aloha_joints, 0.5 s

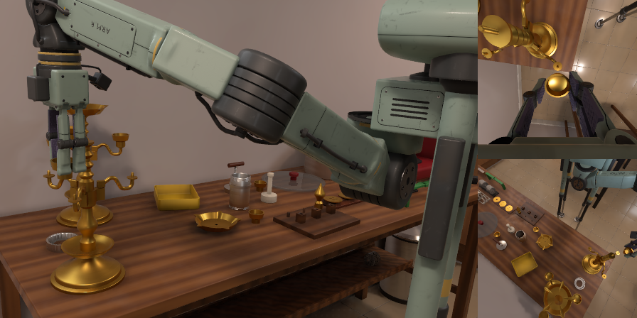R joints -81 114 79 77 68 105 100, 656 341 271, 0 0 -100, -98 20 0, 40. Torso joints 598. Base. Camera 42 813 467, 49 -84 -24, -85 -52 6
[-1.415, 1.987, 1.372, 1.347, 1.194, 1.838, 1.750, 0.34, 0.598, 0.000, 0.000, 0.000]

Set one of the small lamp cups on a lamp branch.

[-1.436, 1.963, 1.375, 1.425, 1.200, 1.804, 1.706, 0.21, 0.598, 0.000, 0.000, 0.000]
